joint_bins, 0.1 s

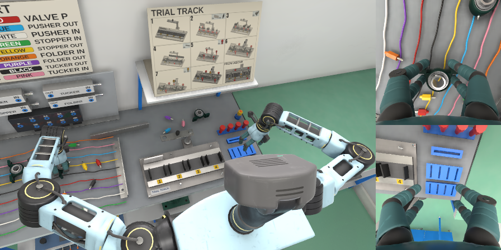R joints 46 81 -56 125 -100 86 -55, 374 -318 148, -1 0 -100, 13 -99 0, 63, tips 18 -40 131, 19 40 131, -19 40 131, -19 -40 131. L joints 86 56 -117 66 -90 68 29, 502 482 50, -7 19 -98, 96 29 -1, 33, tips 19 25 131, 19 -24 131, -19 -31 132, -19 31 132. Torso joints 792. Base. Camera -3 254 1107, 46 -29 -84, -30 -94 15

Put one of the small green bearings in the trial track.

128 128 128 128 128 128 128 145 128 128 128 128 128 128 128 128 128 128 128 128 130 128 129 141 127 130 113 76 128 128 128 128 128 128 128 129 128 128 127 128 128 128 128 128
